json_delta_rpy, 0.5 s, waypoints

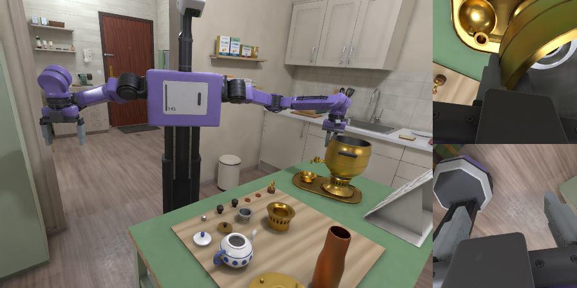R 320 -428 285, 0 0 -100, 0 -100 0, 94. L 237 706 231, 0 0 -100, 68 73 0, 15. Base. Camera 1160 -67 578, -92 20 -34, 19 98 6

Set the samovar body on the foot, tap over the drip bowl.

{"right": {"position": {"x": -0.8, "y": -2.5, "z": -0.8}, "rotation": {"roll": 0.1, "pitch": 0.0, "yaw": 0.0}}, "left": {"position": {"x": 0.5, "y": -1.4, "z": -15.3}, "rotation": {"roll": 1.5, "pitch": -1.4, "yaw": 0.0}, "grip": 0.00}}
